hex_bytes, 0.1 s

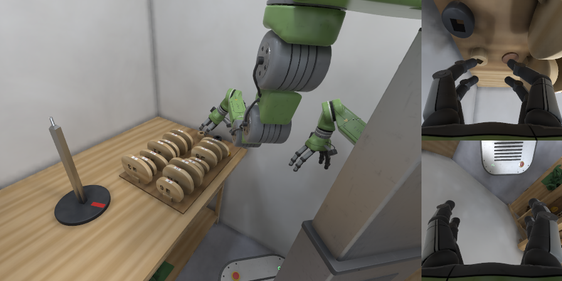R 465 506 664, 0 100 0, -98 0 -19, 126, tips 18 -74 147, 18 74 147, -18 74 147, -18 -74 147. L 20 531 972, -46 85 26, -50 0 -86, 53, tips 18 35 147, 18 -34 147, -18 -34 147, -18 34 147. Base. Camera 637, 4 53 85, 100 -8 0

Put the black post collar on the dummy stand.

7FC80180180080080000080080080080080080080080080080080080080C7EB8038457FE87094B800800800800800800800800800800800800800800800
